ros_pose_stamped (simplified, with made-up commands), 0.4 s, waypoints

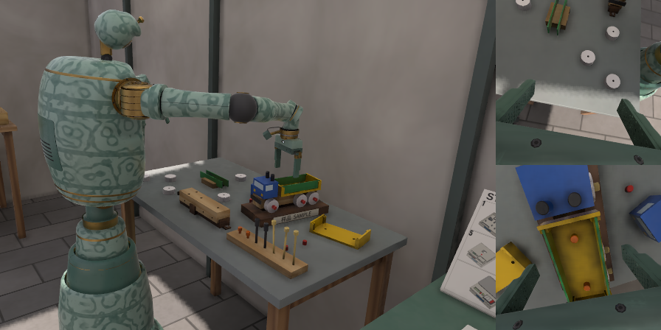R 556 -394 171, 0 1 -100, 17 99 1, 110. L 399 322 225, 0 -64 -77, -100 0 0, 110. Base. Camera -495 -1438 658, 61 73 -31, 78 -63 4
right_pose: {position: {x: 0.5555, y: -0.3938, z: 0.1709}, orientation: {x: -0.085, y: -0.996, z: -0.003, w: 0.001}}
right_gripper: {position: 0.1100}
left_pose: {position: {x: 0.3987, y: 0.3220, z: 0.2251}, orientation: {x: 0.665, y: -0.665, z: 0.242, w: 0.239}}
left_gripper: {position: 0.1100}
base: {forward: 0.0000, left: 0.0000, turn_left: 0.000}

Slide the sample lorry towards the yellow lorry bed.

right_pose: {position: {x: 0.5540, y: -0.3976, z: 0.0935}, orientation: {x: -0.085, y: -0.996, z: -0.002, w: -0.001}}
left_pose: {position: {x: 0.3985, y: 0.3220, z: 0.2252}, orientation: {x: 0.665, y: -0.665, z: 0.242, w: 0.239}}
base: {forward: 0.0002, left: 0.0000, turn_left: 0.000}
